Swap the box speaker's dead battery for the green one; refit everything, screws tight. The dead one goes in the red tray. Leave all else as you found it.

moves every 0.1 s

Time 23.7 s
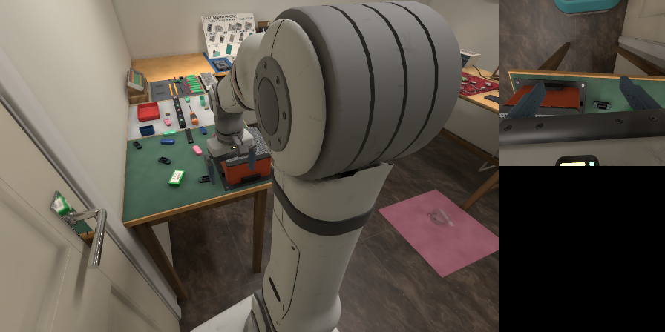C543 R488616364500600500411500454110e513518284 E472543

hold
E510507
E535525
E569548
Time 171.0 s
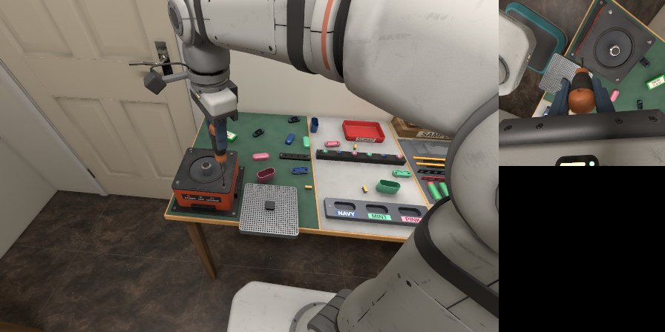C548 R483582339500600500442500582031e536516264 E508548

R499502501500441500500
R499502501500441500500
R499502501501441500500
R499502501500441501500
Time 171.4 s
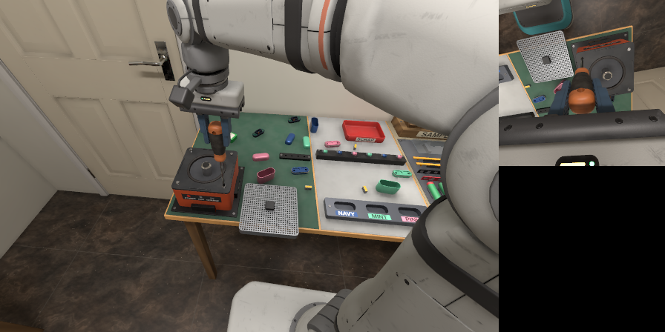C548 R483582340501600500401501513031e536516264 E508548

R499502501500441501500
R499502501500442501500
R499502500501442501500
R499502500501441501500
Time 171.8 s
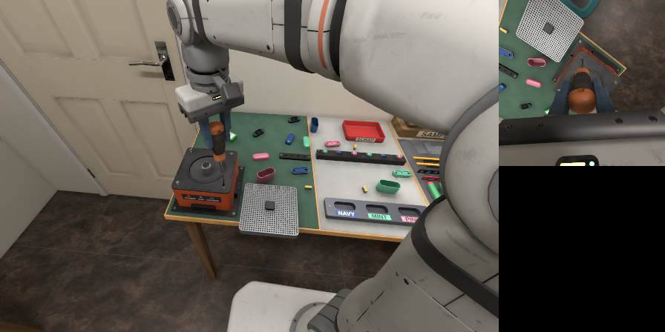C548 R483582340500600500423500436031e536516264 E508548

R499502500500441501500
R499502500500441500500
R499502500500441500500
R499502500500441501500
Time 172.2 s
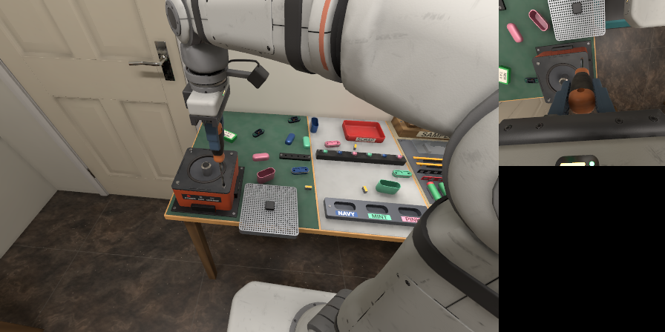C548 R483582339501600500495500400031e536516264 E508548

R499502500500441501500
R500502500500441500500
R500502499500441500500
R500502500500441500500
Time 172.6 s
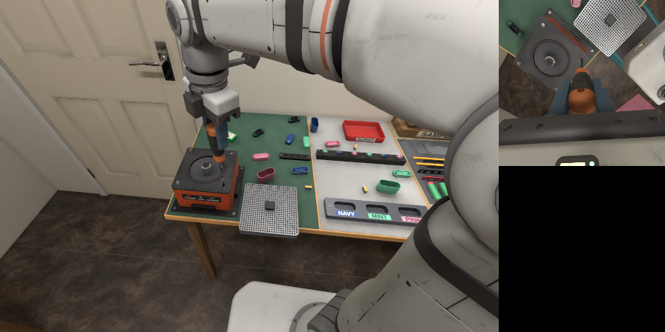C548 R483582339500600500571500429031e536516264 E508548

R500502500500441500500
R500502500500441500500
R500502500500441500500
R500502500500445500500
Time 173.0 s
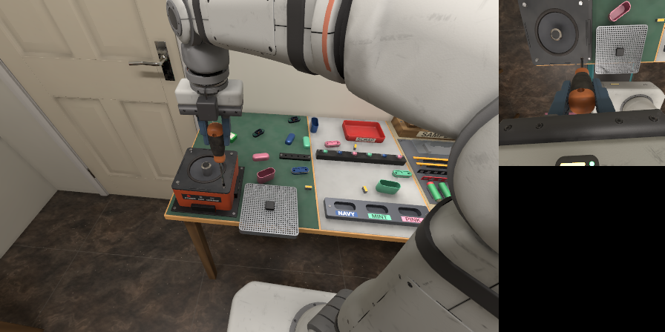C548 R483582339500600500600500504031e536516264 E508548

R500502500500464500500
hold
hold
R500502500499499500500
